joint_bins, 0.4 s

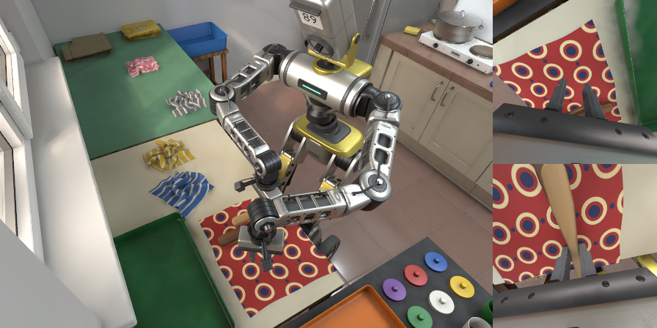R joints 86 -4 -96 74 87 -83 -84, 420 96 81, 0 0 -100, -29 -96 -1, 17. L joints 79 28 -71 60 75 -97 -113, 575 224 121, -1 0 -100, 62 -79 -1, 29. Torso joints 376. Base. Camera 892 493 919, -49 -50 -72, -72 70 0

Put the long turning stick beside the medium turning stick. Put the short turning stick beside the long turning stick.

123 122 126 118 125 132 121 0 131 130 120 129 134 133 74 67 129 128 128 128
